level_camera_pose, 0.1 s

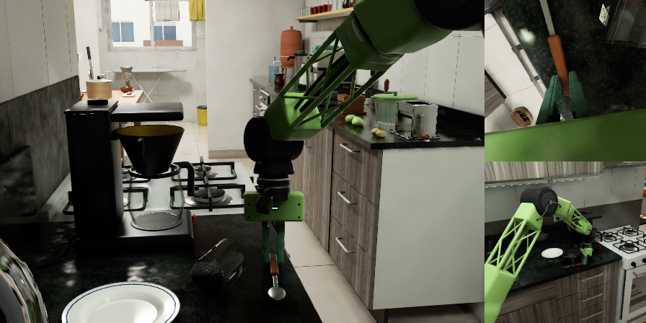R 59 422 901, 0 99 -17, -100 0 1, 15. Base. Camera 428, 0 24 97, 100 0 0
R515606475500599483400500501015 B500500500

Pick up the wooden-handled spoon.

R514598480500599483400500503000
